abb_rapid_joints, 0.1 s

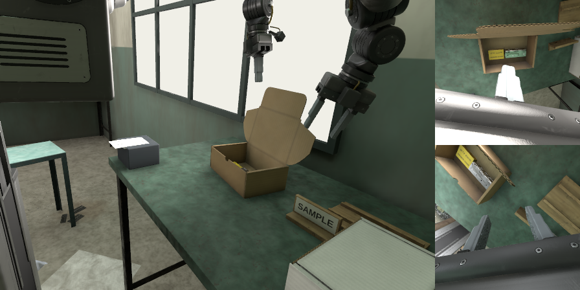R joints 107 18 -129 76 -46 41 -80, 600 -148 224, -15 32 -94, 81 -50 -30, 60. L joints 112 18 -109 83 -69 27 -36, 590 119 315, 0 -21 -98, -26 -95 20, 0. Torso joints 799. Base. Camera 95 -570 372, 44 84 -33, 89 -45 6
T_ROB_R: MoveAbsJ [107.5,17.6,-128.8,75.8,-46.3,40.6,-79.7], vmax, fine, tool0;
T_ROB_R: g_MoveTo 59.6;
T_ROB_L: MoveAbsJ [111.9,17.9,-109.1,83.0,-68.7,26.7,-36.5], vmax, fine, tool0;
T_ROB_L: g_MoveTo 0.0;
Set_torso [799.0];
Set_base [0.0,0.0,0.0];

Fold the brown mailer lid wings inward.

T_ROB_R: MoveAbsJ [104.7,6.6,-136.2,55.9,-46.0,57.3,-107.5], vmax, fine, tool0;
T_ROB_L: MoveAbsJ [109.8,14.6,-109.8,70.0,-67.7,28.1,-33.4], vmax, fine, tool0;
